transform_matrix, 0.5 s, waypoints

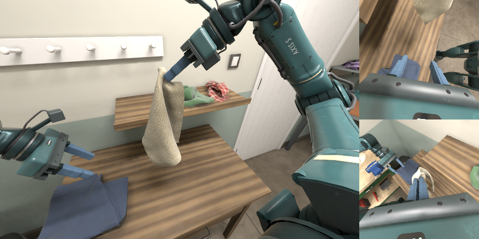R 410 -182 1325, 51 54 -67, 72 -69 -1, 3. L 437 69 1106, -3 -57 -82, -100 5 0, 58. Base. Head -29 34. Camera 107 -42 1420, 72 -40 -56, -48 -88 0
right matrix: 0.470 0.723 0.506 0.410 0.483 -0.691 0.538 -0.182 0.739 -0.008 -0.674 1.325; gripper: 0.003
left matrix: -0.042 -0.999 -0.033 0.437 -0.817 0.053 -0.575 0.069 0.575 0.002 -0.818 1.106; gripper: 0.058
base: 0.000 0.000 0.000
head: -0.500 0.599

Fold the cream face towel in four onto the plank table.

right matrix: 0.473 0.719 0.509 0.410 0.483 -0.695 0.533 -0.182 0.737 -0.007 -0.676 1.325; gripper: 0.002
base: 0.000 0.000 0.001
head: -0.483 0.604
